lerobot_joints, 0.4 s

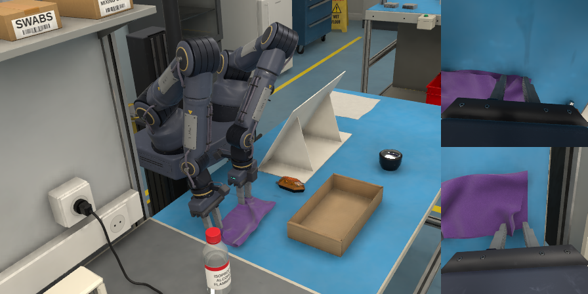R joints -2 50 -33 134 -32 -20 8, 328 -281 16, 21 2 -98, 9 -100 0, 32. L joints -31 72 17 104 -63 37 -75, 307 -102 17, 0 0 -100, -9 100 0, 32. Torso joints 587. Base. Camera 1096 -1091 880, -59 66 -47, 78 63 -8
{"right_j1.pos": -2.0, "right_j2.pos": 50.4, "right_j3.pos": -32.7, "right_j4.pos": 133.6, "right_j5.pos": -32.2, "right_j6.pos": -20.0, "right_j7.pos": 8.4, "right_grip.pos": 29, "left_j1.pos": -31.0, "left_j2.pos": 72.2, "left_j3.pos": 17.2, "left_j4.pos": 103.7, "left_j5.pos": -62.7, "left_j6.pos": 36.7, "left_j7.pos": -75.3, "left_grip.pos": 29, "t1.pos": 587.3, "forward.pos": 0.0, "left.pos": 0.0, "turn_left.pos": 0.0}

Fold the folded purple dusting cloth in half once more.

{"right_j1.pos": -0.5, "right_j2.pos": 50.0, "right_j3.pos": -32.5, "right_j4.pos": 133.1, "right_j5.pos": -33.4, "right_j6.pos": -19.6, "right_j7.pos": 8.1, "right_grip.pos": 40, "left_j1.pos": -30.6, "left_j2.pos": 71.8, "left_j3.pos": 16.6, "left_j4.pos": 104.7, "left_j5.pos": -63.4, "left_j6.pos": 35.7, "left_j7.pos": -75.0, "left_grip.pos": 40, "t1.pos": 587.2, "forward.pos": -0.2, "left.pos": 0.0, "turn_left.pos": 0.0}
